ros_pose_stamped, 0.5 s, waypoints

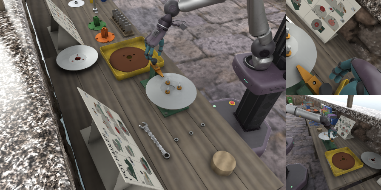R 642 -47 954, -1 0 -100, 87 49 -1, 45, tips 16 17 124, 23 77 125, 7 77 125, -10 40 66, -21 39 60. Base. Camera 916 858 1674, -16 -66 -73, -98 22 1
pose: {position: {x: 0.6419, y: -0.0466, z: 0.9538}, orientation: {x: -0.506, y: -0.863, z: 0.005, w: 0.004}}
gripper: {position: 0.0452}
thumb: {thumb_x: 0.0156, thumb_y: 0.0169, thumb_z: 0.1244}
index: {index_x: 0.0235, index_y: 0.0768, index_z: 0.1253}
middle: {middle_x: 0.0067, middle_y: 0.0774, middle_z: 0.1253}
ring: {ring_x: -0.0103, ring_y: 0.0398, ring_z: 0.0659}
little: {little_x: -0.0215, little_y: 0.0386, little_z: 0.0597}
base: {forward: 0.0000, left: 0.0000, turn_left: 0.000}

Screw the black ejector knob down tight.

pose: {position: {x: 0.6453, y: -0.0432, z: 0.9480}, orientation: {x: -0.584, y: -0.812, z: 0.002, w: 0.002}}
gripper: {position: 0.0450}
thumb: {thumb_x: 0.0155, thumb_y: 0.0170, thumb_z: 0.1240}
index: {index_x: 0.0235, index_y: 0.0769, index_z: 0.1252}
middle: {middle_x: 0.0067, middle_y: 0.0775, middle_z: 0.1252}
ring: {ring_x: -0.0104, ring_y: 0.0398, ring_z: 0.0655}
little: {little_x: -0.0211, little_y: 0.0386, little_z: 0.0597}
base: {forward: 0.0002, left: 0.0000, turn_left: 0.000}
